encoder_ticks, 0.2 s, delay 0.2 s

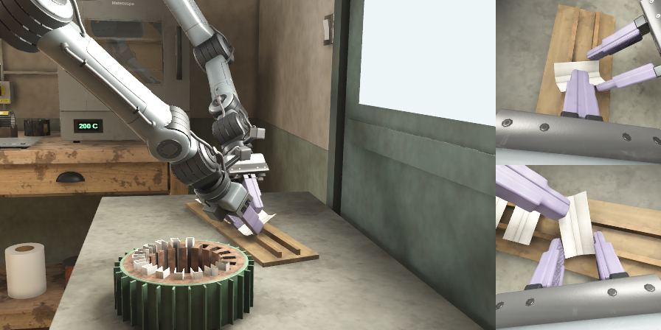R joints 38 32 -92 74 -10 0 -137, 444 -50 42, 28 65 -71, 92 -40 0, 41. L joints 27 28 -80 83 -2 -23 -135, 446 0 68, 49 -51 -71, -73 -69 0, 0. Torso joints 652. Base. Camera 785 -1033 353, -32 93 -18, 94 33 1
2484,2411,996,2885,1931,2048,492,41,2353,2368,1138,2987,2022,1784,512,0,652,0,0,2048

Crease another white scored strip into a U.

2442,2417,1019,2924,1988,1962,526,41,2354,2367,1138,2987,2022,1784,512,0,652,0,0,2048
